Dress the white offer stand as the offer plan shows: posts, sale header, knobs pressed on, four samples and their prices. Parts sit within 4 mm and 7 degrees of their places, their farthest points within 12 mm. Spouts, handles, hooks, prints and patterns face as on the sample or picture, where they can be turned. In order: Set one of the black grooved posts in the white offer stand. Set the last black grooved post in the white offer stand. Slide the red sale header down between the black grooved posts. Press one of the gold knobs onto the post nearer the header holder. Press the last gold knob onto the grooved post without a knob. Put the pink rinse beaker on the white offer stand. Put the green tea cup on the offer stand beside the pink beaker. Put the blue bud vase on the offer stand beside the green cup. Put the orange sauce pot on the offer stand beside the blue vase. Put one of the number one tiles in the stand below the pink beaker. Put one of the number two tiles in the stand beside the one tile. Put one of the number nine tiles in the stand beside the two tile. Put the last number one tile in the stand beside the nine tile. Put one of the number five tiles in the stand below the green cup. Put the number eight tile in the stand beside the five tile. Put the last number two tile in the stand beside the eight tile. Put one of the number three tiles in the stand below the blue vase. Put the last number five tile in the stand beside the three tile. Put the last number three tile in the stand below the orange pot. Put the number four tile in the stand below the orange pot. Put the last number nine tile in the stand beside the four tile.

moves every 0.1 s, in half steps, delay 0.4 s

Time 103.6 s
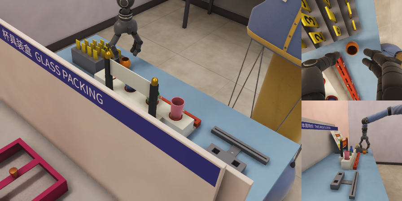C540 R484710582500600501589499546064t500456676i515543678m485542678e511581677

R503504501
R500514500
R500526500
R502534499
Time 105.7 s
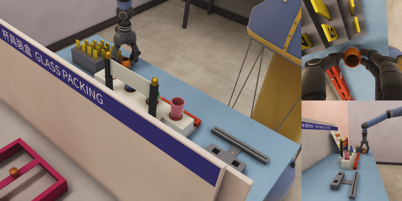C540 R484724583500600502587499549045t500466677i515533678m485533678e509591676

R492450463500536500500
R488456456501536502500e487480461
R489460453502538499500e486480460
R488464451502538499500e485488458
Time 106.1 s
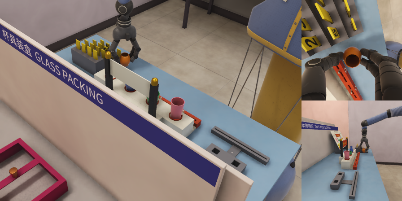C540 R483716581501600501594499535044t500466677i515532678m485533678e509589677

R488468451500536500500e485490455
R486472448500536500500
R488474447500536500500
R487478445501536502500
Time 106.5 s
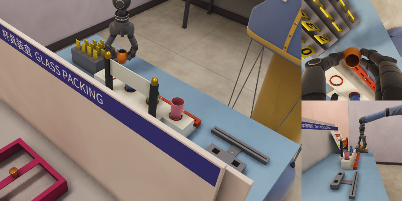C540 R481707572501600501600499508044t500466677i515532678m485533678e507584670

R487480445501536502500e487482443
R487486445498536501500e491470441
R486490444498536501500e491480445
R487500445500536500500
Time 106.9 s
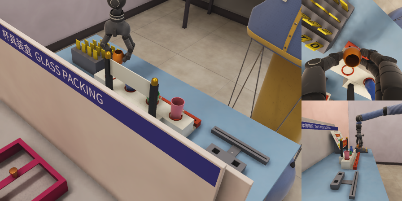C540 R477701561501600501598499480044t500466677i515532678m485533678e504582659

R488508451500534500500
R491516468499528503500
R497518483499520503500
R501510495498510501500
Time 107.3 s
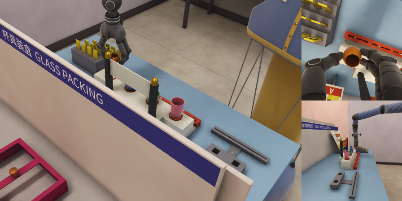C540 R473698549501600501589500454044t500466677i515532678m485533678e501577647

hold
hold
R504496500500500500500
R502498499
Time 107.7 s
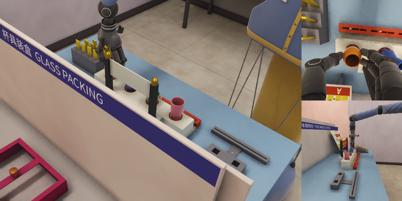C540 R471702542501600501576500436044t500466677i515532678m485533678e499580639

R502502499
R504506500
R504508500
R504508500
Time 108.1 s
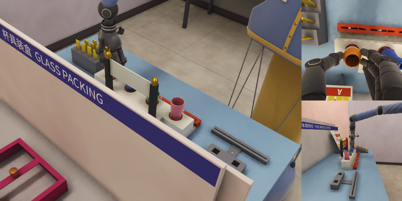C540 R471703541501600501576500435044t500466677i515532678m485533678e499580639

R503508501
R502506499
R502502499
hold
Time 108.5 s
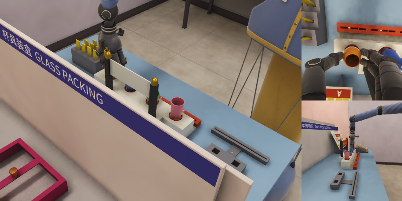C540 R471704541501600501576500435044t500466677i515532678m485533678e499581639

hold
Rt500505499i500496499m500496499
Rt500501500i500499500m500499500
R503496501t500499500i500501500m500501500
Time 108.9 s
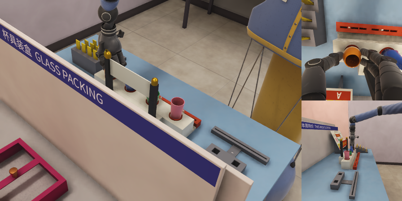C540 R471706541501600501576500435044t500466677i515532678m485532678e499582639

Rt500497500i500503500m500503500
R504494500t500497500i500504500m500504500
R503492498t500500499i500501500m500500499
R502482499t500493500i500507500m500507500
R502470499m500506500
R503454498
R503444501500496500500e505472501
R494448510502484499500
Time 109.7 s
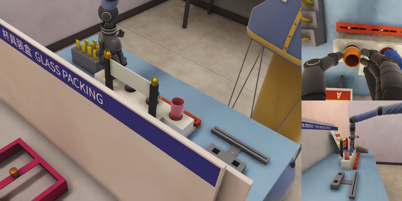C540 R471706541501600501576500435050t500463677i515536678m485536678e499582639

R486460520502472499500t500504500i500495500m500496500
R478472526500466500500t500512500i500488500m500488500
R475480533500464500500t500512500i500487500
R474484534500464500500t500512500i500487500m500488500
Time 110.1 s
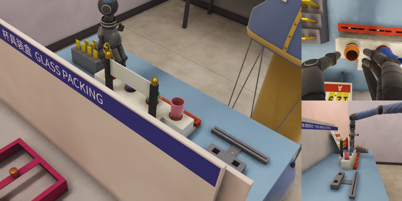C540 R471697541501600500577500436062t500457677i515542678m485541678e500578640

R475488536501464502500t500513500i500487500m500488500
R475492536501466502500t500512500i500488500m500488500e505492516
R474492534500466500500t500506500i500494500m500495500
R472492535500464500500t500504500i500496500m500495500
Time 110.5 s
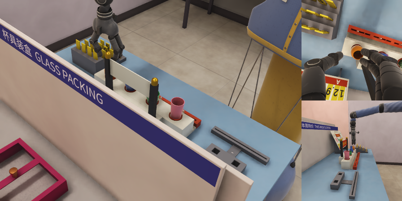C540 R466691547501600501590499456044t500466677i515532678m485533678e501574644

R473496537501464502500t500503499i500497499m500498500
R473498537501466502500t500506498i500495498m500496499
R473498537500466500500t500501500i500499500m500498500
R472496535500466500500
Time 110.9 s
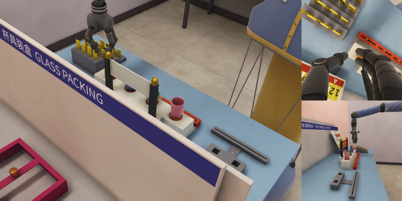C540 R460689555501600501598499481018t500479677i515519679m485520678e503571649

R475498536501466502500e503498510
R475500536501464502500e505492509
R475500536500464500500
R473500537500466500500
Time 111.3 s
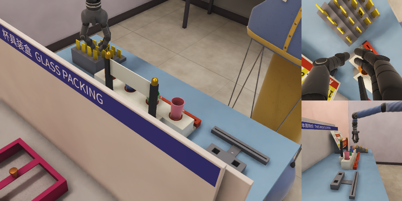C540 R453690563501600501600499508010t500483676i515516677m485517678e504571653

R473504537501466502500
R474504534501466502500
R474506534500464500500
R475508536500464500500
